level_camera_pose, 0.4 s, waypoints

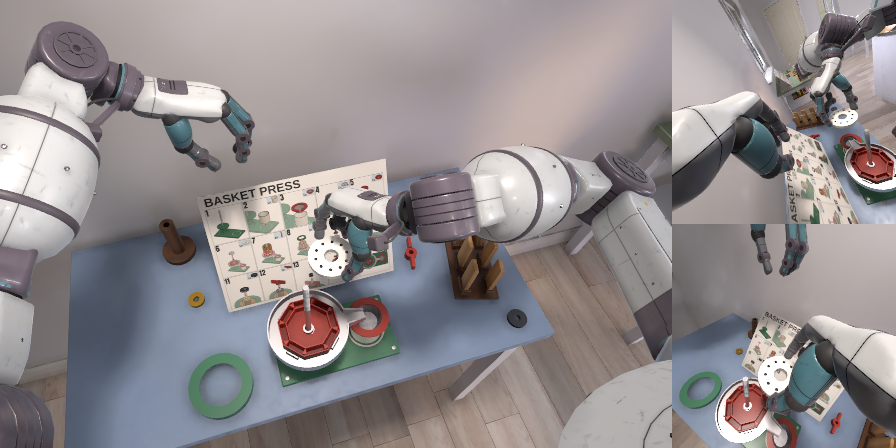R 13 674 400, -29 94 -16, -52 -2 85, 51, tips 23 8 153, 21 102 155, 9 56 79. L -169 560 510, 25 97 -1, -91 23 -35, 25, tips 21 -35 153, 30 -80 154, 6 -80 154. Base. Camera 1018, 2 83 56, 100 -3 0
R503669350471594484448498585051t500500500i500500500m500500500 L458640377525597499409523465025t500500500i500500500m500500500 B500500500

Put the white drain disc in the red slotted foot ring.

R492671337471595484448498585036t500510500i501492500 L458640377525597499409523465024
